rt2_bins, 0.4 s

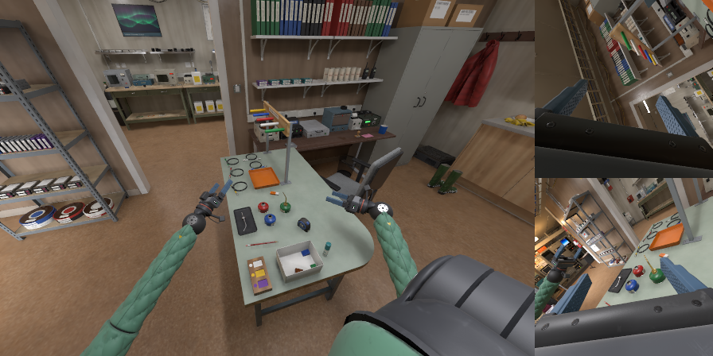R 576 -607 265, 86 50 -7, 44 -81 -39, 110. L 804 -142 340, 61 -75 26, 73 40 -56, 110. Camera 137 -43 857, 72 -35 -60, -44 -90 0

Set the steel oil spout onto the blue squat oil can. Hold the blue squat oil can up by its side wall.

0 128 128 128 128 128 128 0 135 57 96 136 162 151 0
